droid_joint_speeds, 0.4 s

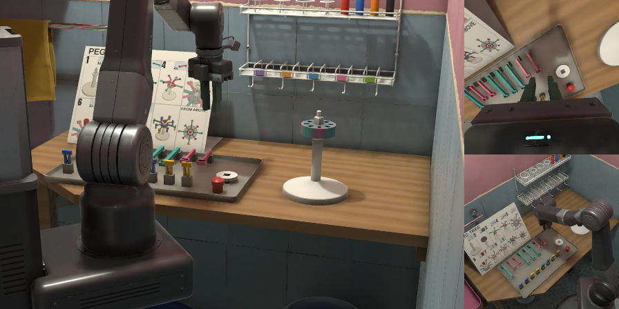R joints -52 31 84 -2 63 29, 420 347 175, 4 1 -100, 41 -91 1, 24. Torso joints 421. Base. Camera -300 -1208 609, 43 85 -31, 90 -45 1

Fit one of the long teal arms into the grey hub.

[-0.39, 0.32, -0.02, 0.01, -0.34, -0.40, 0.78, 0.000, 0.000, 0.000, 0.000]
